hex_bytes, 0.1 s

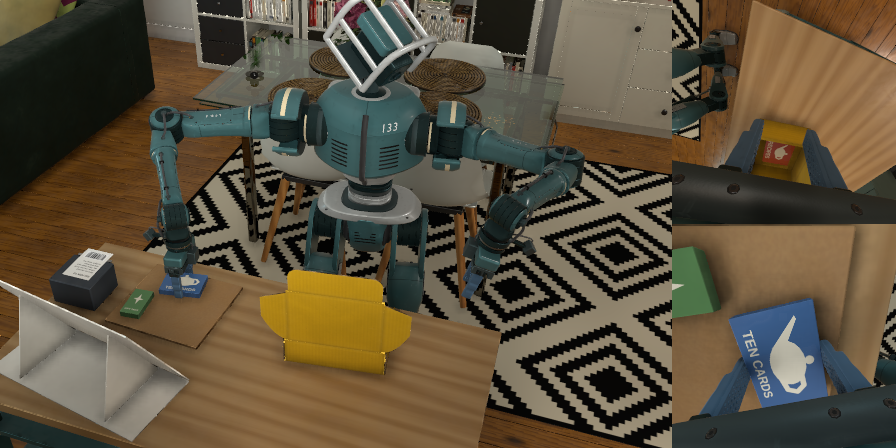R -381 1229 1461, -1 100 0, 15 1 99, 75. L 305 1041 1241, -27 96 5, -19 0 -98, 45. Base. Camera 1252, 1 58 82, 100 -1 0

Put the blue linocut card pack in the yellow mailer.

8027FE79C800800800676800800800800800800963800800800
